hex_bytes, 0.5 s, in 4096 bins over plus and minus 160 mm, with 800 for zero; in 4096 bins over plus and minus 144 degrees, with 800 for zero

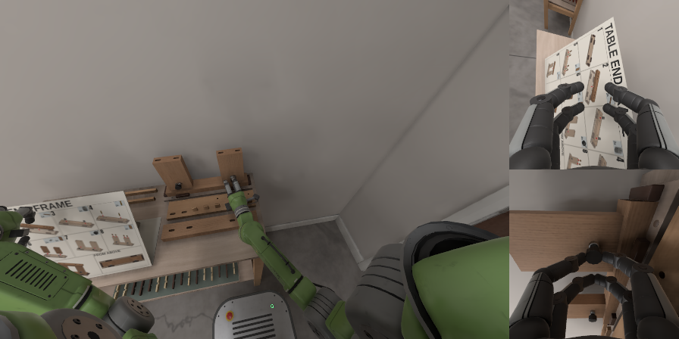R -112 613 463, -40 2 92, 4 100 0, 18, tips 18 -17 146, 18 17 146, -18 5 142, -18 -5 142. L -601 422 166, -61 71 35, -2 -46 89, 29, tips 18 23 147, 18 -23 147, -18 -23 147, -18 22 146. Base. Camera 1553, 0 75 66, 100 0 0

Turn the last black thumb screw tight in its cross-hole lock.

8108387F57AF7F7717CF18006F386180097689C8008ED86580070F871800800800800800800C3A800800800800800800800800800800800800800800800
